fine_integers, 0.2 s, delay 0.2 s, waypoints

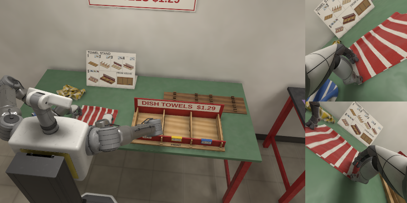R 535 -79 23, 26 0 -97, 97 0 26, 30, tips 15 28 134, 26 74 135, 7 74 135, -11 44 71. L 578 164 17, 2 0 -100, -100 9 -2, 53, tips 13 -16 134, 26 -85 135, 6 -86 135, -11 -43 72. Base. Camera -565 -500 1363, 71 6 -70, 10 -99 1
53476,-7892,2257,20768,20868,2751,2967,1484,2787,13408,2581,7375,13521,695,7373,13543,-1108,4390,7133,57760,16427,1748,-21090,23105,-192,5339,1285,-1582,13434,2571,-8495,13545,638,-8586,13532,-1061,-4320,7158,0,0,0

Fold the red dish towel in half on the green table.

53463,-7932,2041,20776,20902,2592,3325,1383,2311,13452,2550,7432,13517,645,7411,13495,-1111,4409,7106,58069,17452,1700,-20836,23232,-199,5279,1283,-1672,13336,2569,-8510,13545,727,-8521,13539,-1059,-4320,7168,-16,25,0
